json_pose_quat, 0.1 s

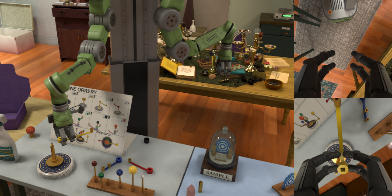R 406 -374 133, 0 0 -100, 94 34 0, 4, tips 18 -12 130, 18 8 131, -18 18 129, -18 -19 130. L 22 479 195, 0 0 -100, -98 18 0, 40, tips 18 28 147, 18 -28 147, -18 -28 147, -18 28 146. Base. Camera 1447 -259 847, -87 19 -46, 21 98 0
{"right": {"position": [0.406, -0.374, 0.133], "rotation": [0.000, 0.574, 0.819, 0.001], "gripper": 0.004, "thumb": [0.018, -0.012, 0.130], "index": [0.018, 0.008, 0.131], "middle": [-0.018, 0.018, 0.129], "ring": [-0.018, -0.019, 0.130]}, "left": {"position": [0.022, 0.479, 0.195], "rotation": [0.000, 0.639, -0.769, 0.000], "gripper": 0.040, "thumb": [0.018, 0.028, 0.147], "index": [0.018, -0.028, 0.147], "middle": [-0.018, -0.028, 0.147], "ring": [-0.018, 0.028, 0.146]}, "base": [0.000, 0.000, 0.000]}

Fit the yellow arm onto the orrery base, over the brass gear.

{"right": {"position": [0.407, -0.389, 0.142], "rotation": [-0.001, 0.685, 0.728, -0.001], "gripper": 0.000, "thumb": [0.018, -0.007, 0.126], "index": [0.018, -0.004, 0.123], "middle": [-0.018, 0.008, 0.125], "ring": [-0.018, -0.008, 0.125]}, "left": {"position": [0.022, 0.480, 0.195], "index": [0.018, -0.028, 0.146], "middle": [-0.018, -0.028, 0.146]}}
